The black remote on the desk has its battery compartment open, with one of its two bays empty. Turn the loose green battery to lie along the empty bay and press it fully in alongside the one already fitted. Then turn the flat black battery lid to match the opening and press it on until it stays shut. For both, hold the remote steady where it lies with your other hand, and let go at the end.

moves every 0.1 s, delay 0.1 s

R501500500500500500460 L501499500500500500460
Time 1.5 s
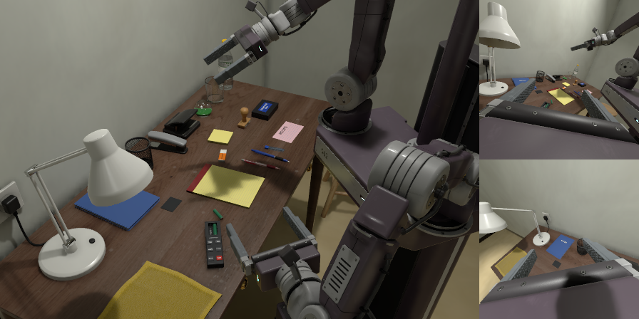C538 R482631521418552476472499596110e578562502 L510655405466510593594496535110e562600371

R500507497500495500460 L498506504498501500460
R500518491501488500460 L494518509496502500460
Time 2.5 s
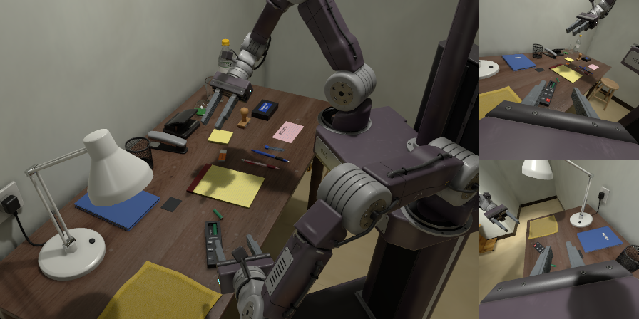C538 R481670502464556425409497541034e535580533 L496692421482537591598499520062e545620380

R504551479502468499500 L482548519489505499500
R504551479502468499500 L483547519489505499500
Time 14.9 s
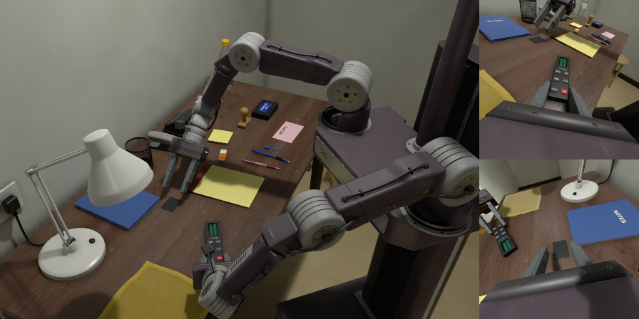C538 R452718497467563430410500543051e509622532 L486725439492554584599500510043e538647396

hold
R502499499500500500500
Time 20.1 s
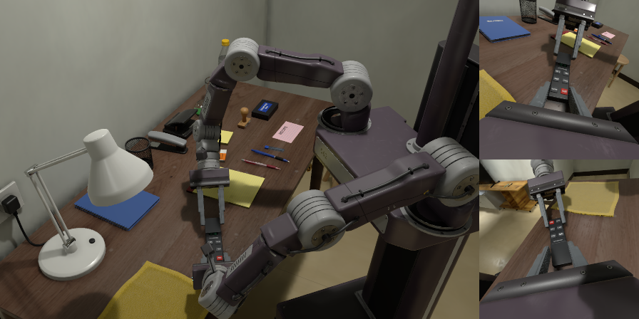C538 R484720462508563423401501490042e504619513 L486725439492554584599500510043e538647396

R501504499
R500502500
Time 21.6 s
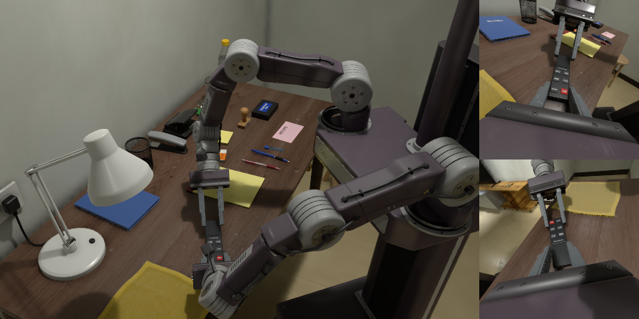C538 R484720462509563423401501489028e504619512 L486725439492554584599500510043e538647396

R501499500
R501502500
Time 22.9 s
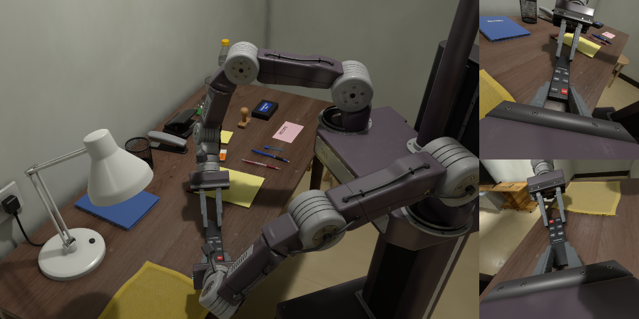C538 R483721462509562422401500489028e504622513 L486725439491554584599500511043e538647396

R501506500
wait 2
R501498500 L501499500500500500519
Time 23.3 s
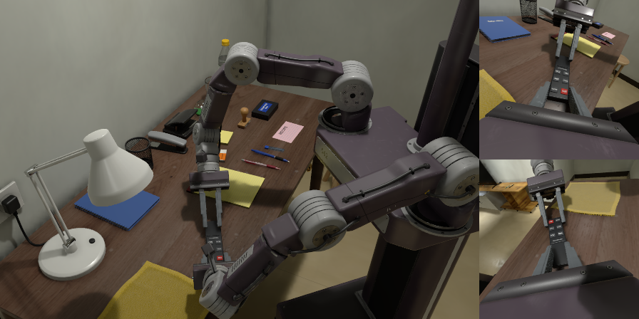C538 R483721462509562422401500489028e504622513 L486725439491554584599500511043e538647396

R501489502502500500540
R500478507501500500540
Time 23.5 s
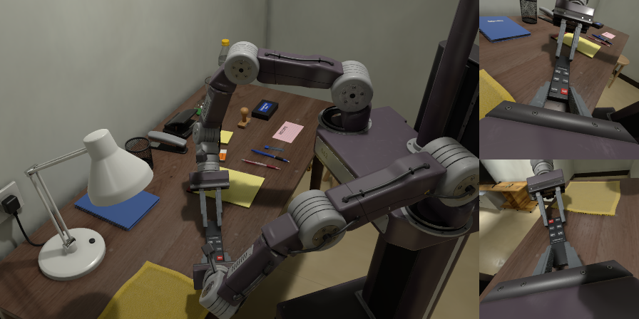C538 R483720463509563422401500489028e504620513 L486725439491554584599500511055e538646396

R500471514500500500540
R499468519500500500527 L502498500
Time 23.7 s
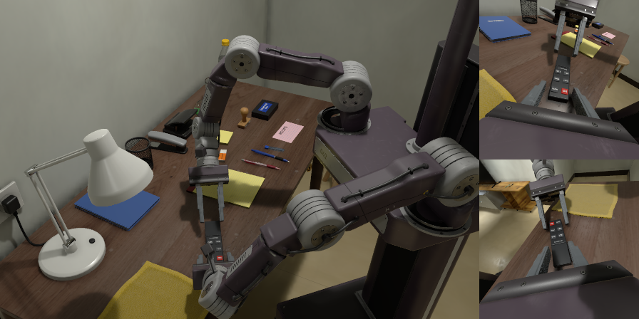C538 R483714465509563423401500489068e506614515 L486725439491554584599499511062e538646396

R499468521 L502497499
R499474518 L502489497
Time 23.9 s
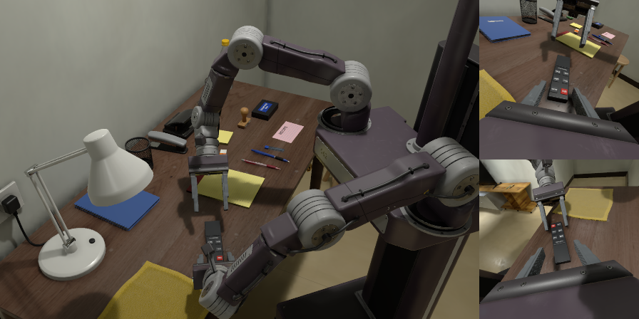C538 R482709469508563423401500489070e507612516 L486725439491554584599500511062e538646396

R500482512 L503480492
R500490505 L503472482
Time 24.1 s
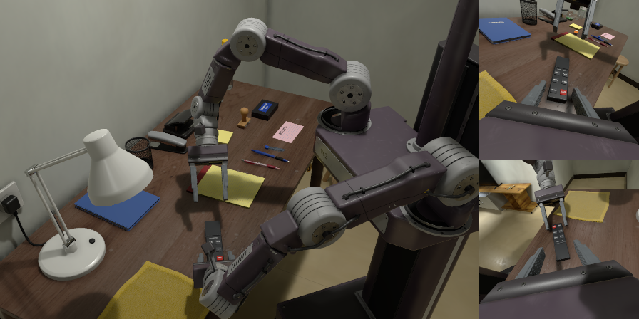C538 R482704472508563423401500490070e509607518 L486722438491554584599499511062e538644396

R501496501 L504469474
L504474475
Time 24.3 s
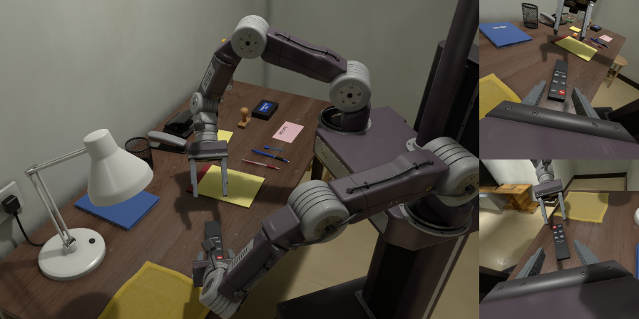C538 R482703473509563423401501489070e509606519 L487715432491554583599500511062e538636392

L504482483
L503491492
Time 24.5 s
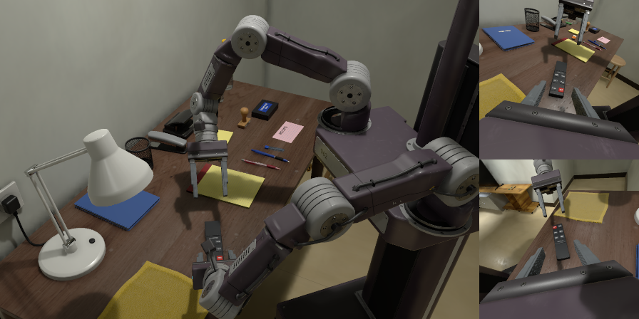C538 R482703473509563423401501489070e509606519 L487711428491554584599500511062e539633390

L502496497
hold
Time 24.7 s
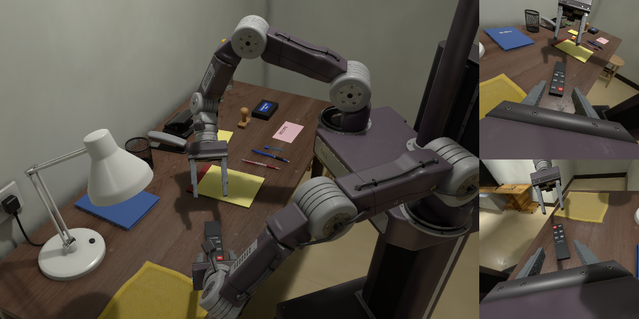C538 R482703473509563423401501489070e509606519 L488710427491554584599500511062e539633389

L501499500
hold
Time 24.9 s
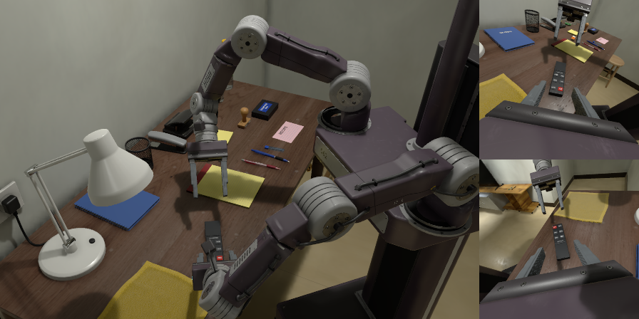C538 R482703473509563423401501489070e509606519 L487710427491554584599499511062e539633389

hold
hold
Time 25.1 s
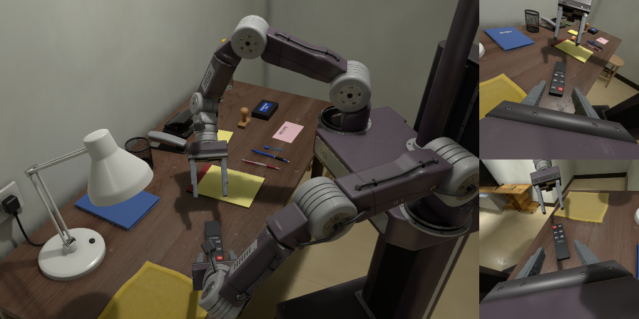C538 R482703473509563423401501489070e509606519 L487710427491554584599499511062e539633389

hold
hold
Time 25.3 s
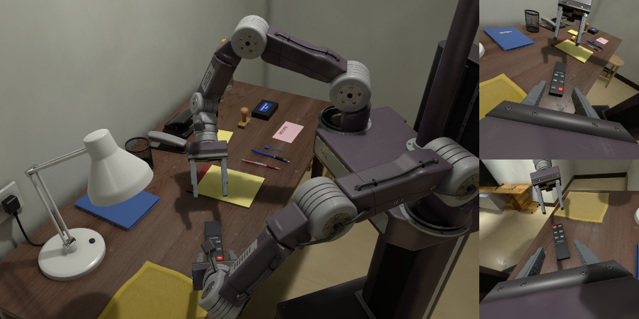C538 R482703473509563423401501489070e509606519 L487710427491554584599499511062e539633389

hold
hold
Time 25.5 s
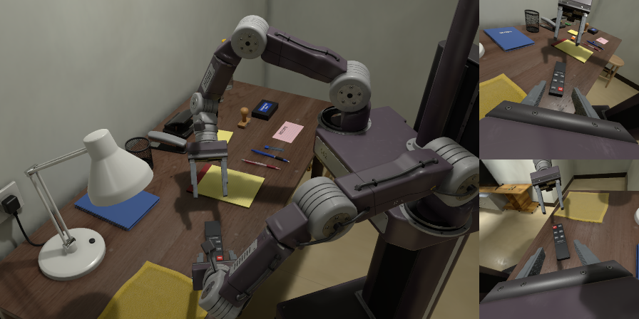C538 R482703473509563423401501489070e509606519 L487710427491554584599499511062e539633389

done
